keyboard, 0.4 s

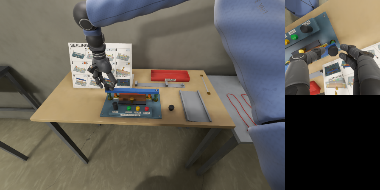R -206 452 553, 0 100 0, -85 0 52, 44, tips 0 -34 176, 15 33 178, -15 32 178. Base. Head -4 43. Camera 576, 0 69 72, 100 0 0

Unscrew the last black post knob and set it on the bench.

> d1 f1 s1 x11 thumb 0 6 0 index 0 -7 0 middle 0 -6 1
